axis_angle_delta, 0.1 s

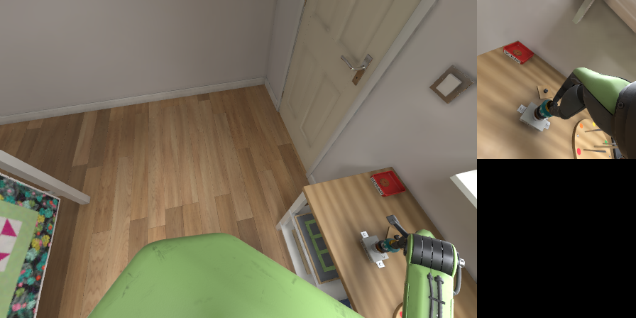R 428 -351 145, 0 0 -100, 73 -69 0, 4, tips 15 33 125, 15 60 126, 7 44 74, -10 40 66. Base. Camera 108 34 789, 44 26 -86, 51 -86 0

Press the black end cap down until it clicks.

position: 0.0 0.0 0.0; rotation: 0.93 0.29 0.21 0.2; gripper: 0.0; thumb: 0.1 0.4 -0.2; index: 0.1 -0.5 -0.3; middle: 0.0 0.0 -0.2; ring: 0.0 0.0 -0.2
base: 0.0 0.0 0.0
